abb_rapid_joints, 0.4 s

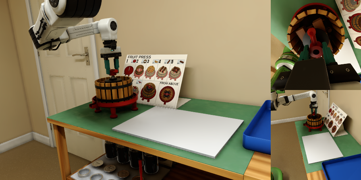R joints -78 75 80 81 -73 -97 -66, 765 314 214, 0 0 -100, 91 -42 -1, 38. Torso joints 460. Base. Camera -76 -497 391, 76 61 -24, 61 -79 -7
MoveAbsJ [-78.4,74.7,80.3,81.3,-73.2,-97.2,-65.9], vmax, fine, tool0;
g_MoveTo 37.7;
Set_torso [460.4];
Set_base [0.0,0.0,0.0];

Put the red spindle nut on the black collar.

MoveAbsJ [-78.6,77.1,83.7,81.0,-76.0,-94.2,-14.9], vmax, fine, tool0;
g_MoveTo 0.6;
Set_base [0.1,0.1,0.0];
